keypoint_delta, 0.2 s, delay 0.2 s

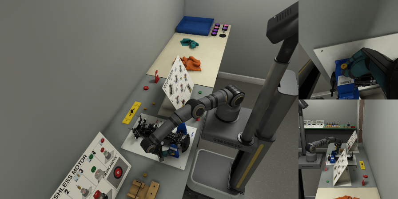R 71 1019 624, 90 36 24, -40 90 17, 8, tips 13 25 104, 13 54 106, 5 36 63. Base. Camera 1066, -4 68 73, 100 6 0

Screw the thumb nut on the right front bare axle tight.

R532460486444589524436562527t502520492i504477490m500500496 B500500500
